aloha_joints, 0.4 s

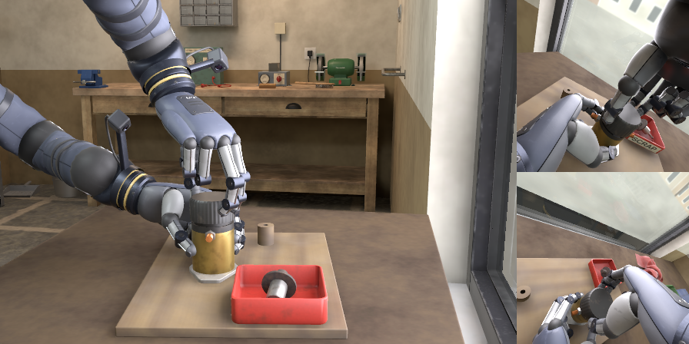R joints 106 16 -117 96 78 -93 137, 551 -105 107, 0 1 -100, 53 -85 0, 50, tips 16 12 124, 23 77 126, 6 77 125, -10 43 56, -22 42 51. L joints 44 23 -75 102 -7 -44 136, 552 -98 47, 25 -86 -44, -96 -28 0, 44, tips 15 -13 124, 24 -72 125, 6 -73 126, -10 -43 56, -22 -42 51. Torso joints 656. Base. Camera 456 -841 294, 20 96 -20, 98 -21 -1
[0.772, 0.404, -1.302, 1.780, -0.129, -0.767, 2.368, 0.46, 0.015, -0.013, 0.124, 0.024, -0.072, 0.125, 0.006, -0.073, 0.126, -0.010, -0.043, 0.056, -0.022, -0.042, 0.051, 1.859, 0.272, -2.040, 1.675, 1.358, -1.617, 2.383, 0.52, 0.016, 0.012, 0.124, 0.023, 0.077, 0.126, 0.006, 0.077, 0.125, -0.010, 0.043, 0.056, -0.022, 0.042, 0.051, 0.656, 0.000, 0.000, 0.000]

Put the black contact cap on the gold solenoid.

[0.770, 0.404, -1.302, 1.781, -0.131, -0.768, 2.369, 0.31, 0.018, -0.048, 0.115, 0.023, -0.057, 0.122, 0.005, -0.056, 0.120, -0.010, -0.042, 0.056, -0.021, -0.041, 0.051, 1.783, 0.167, -1.991, 1.401, 1.591, -1.824, 2.713, 0.36, 0.017, 0.034, 0.120, 0.022, 0.068, 0.124, 0.006, 0.067, 0.122, -0.010, 0.043, 0.056, -0.021, 0.041, 0.052, 0.656, 0.000, 0.000, 0.000]
